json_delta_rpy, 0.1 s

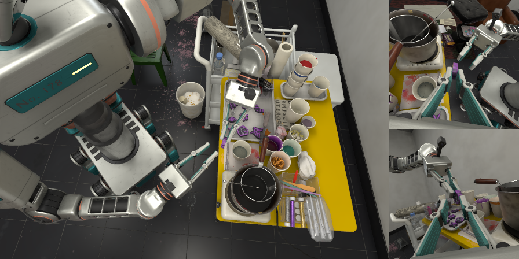R 430 233 149, 1 99 16, 100 0 -3, 28. L 430 311 171, 31 -67 -67, -88 -47 7, 10. Camera 603 49 871, -34 25 -91, 65 76 -3

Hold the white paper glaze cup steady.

{"right": {"position": {"x": -2.1, "y": 5.1, "z": -1.3}, "rotation": {"roll": 0.5, "pitch": 0.7, "yaw": -2.1}}, "left": {"position": {"x": 2.1, "y": 3.2, "z": 0.1}, "rotation": {"roll": 1.5, "pitch": 0.9, "yaw": 1.8}, "grip": 0.05}}
